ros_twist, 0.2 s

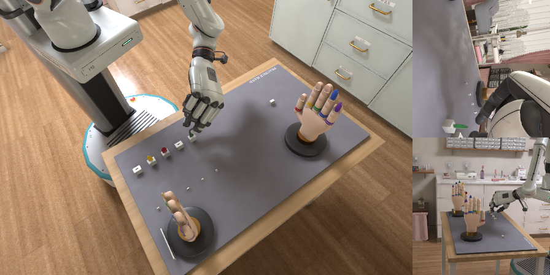R 568 -5 808, -18 -70 -70, 93 -35 12, 4, tips 22 48 176, 22 85 178, 9 62 106, -14 57 94, -30 55 84. Base. Camera 885 -257 1373, -38 37 -85, 79 61 -8

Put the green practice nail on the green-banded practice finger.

twist: {linear: {x: 0.001, y: 0.002, z: -0.001}, angular: {x: -0.02, y: -0.01, z: 0.00}}
gripper: {position: 0.004}
thumb: {thumb_x: 0.000, thumb_y: 0.000, thumb_z: 0.000}
index: {index_x: 0.000, index_y: 0.000, index_z: 0.000}
middle: {middle_x: 0.000, middle_y: 0.000, middle_z: 0.000}
ring: {ring_x: 0.000, ring_y: 0.000, ring_z: 0.000}
little: {little_x: 0.000, little_y: 0.000, little_z: 0.000}
cmd_vel: {linear: {x: 0.000, y: 0.000}, angular: {z: 0.00}}
